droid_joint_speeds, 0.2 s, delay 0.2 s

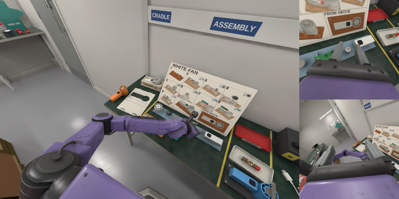R joints 145 107 93 141 131 58 -4, 291 -189 1429, 47 88 -7, 81 -47 -36, 94. L joints 52 29 104 108 6 58 29, 533 -69 979, 62 -55 -56, -66 -75 0, 39. Torso joints 825. Base. Camera 123 36 1543, 63 30 -72, 44 -90 0

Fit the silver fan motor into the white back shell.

[0.00, 0.01, 0.00, 0.00, 0.00, 0.01, -0.01, 0.00, -0.05, -0.07, -0.02, -0.13, -0.04, -0.09, 0.02, 0.59, 0.000, 0.000, 0.000, 0.00]
